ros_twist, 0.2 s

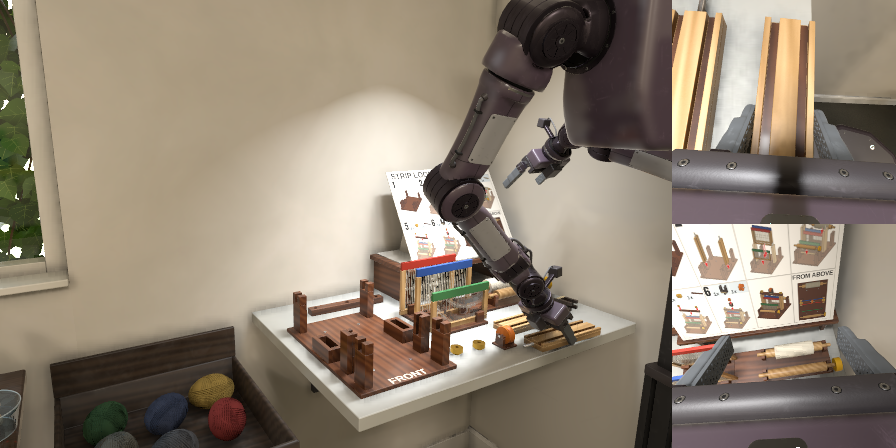R 555 -140 367, 74 8 -67, 14 -99 3, 110. L 327 -103 16, 12 -64 -76, -98 -18 0, 58. Base. Camera -598 747 537, 94 -28 -21, -28 -96 0

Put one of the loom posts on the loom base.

right_twist: {linear: {x: 0.000, y: 0.000, z: 0.000}, angular: {x: 0.00, y: 0.00, z: 0.00}}
right_gripper: {position: 0.110}
left_twist: {linear: {x: 0.001, y: -0.001, z: 0.010}, angular: {x: 0.04, y: 0.02, z: 0.01}}
left_gripper: {position: 0.047}
cmd_vel: {linear: {x: 0.000, y: 0.000}, angular: {z: 0.00}}
